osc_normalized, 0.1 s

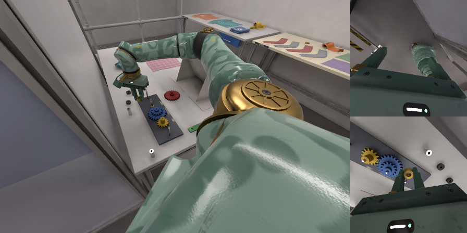R 487 -421 971, 0 -1 -100, 98 22 0, 22. L 410 389 1098, 0 -1 -100, 0 -100 1, 110. Base. Head -62 48. Camera 99 -70 1384, 31 -59 -74, -88 -47 0

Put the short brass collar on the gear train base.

[-0.004, -0.040, 0.004, 0.002, 0.000, 0.109, 0.81, 0.000, 0.000, 0.000, 0.000, 0.000, 0.000, -1.00, 0.000, 0.000, 0.000, 0.000, 0.000]
